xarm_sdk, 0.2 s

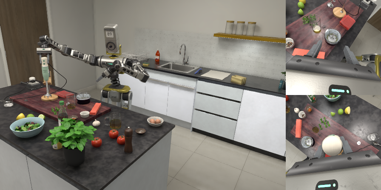R 597 -399 384, 46 24 -85, 46 -89 0, 44. L 498 41 257, 11 -76 -64, -99 -15 0, 71. Base. Camera 2198 851 831, -91 -22 -36, -25 97 3
right.set_servo_cartesian([596.9, -398.7, 383.8, -179.7, -31.3, 27.2])
right.set_gripper_position(341)
left.set_servo_cartesian([497.8, 41.3, 257.3, 179.8, -49.9, -81.1])
left.set_gripper_position(552)
base.move(0.0, 0.0, 0.0)

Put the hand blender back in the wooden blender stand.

right.set_servo_cartesian([596.8, -403.8, 384.9, -180.1, -31.7, 27.8])
right.set_gripper_position(263)
left.set_servo_cartesian([496.8, 42.1, 257.7, 179.8, -50.0, -81.2])
